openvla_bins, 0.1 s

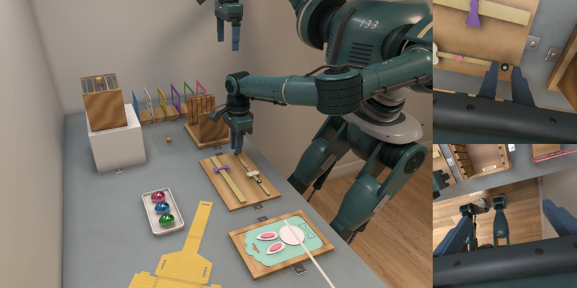R 37 -332 1035, 1 85 53, -36 -49 79, 110. L 61 11 984, 0 85 53, -36 -50 79, 21. Base. Camera 575, -1 -85 -53

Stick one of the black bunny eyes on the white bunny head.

128 128 128 128 128 128 255 128 130 129 128 128 128 48 128 128 128
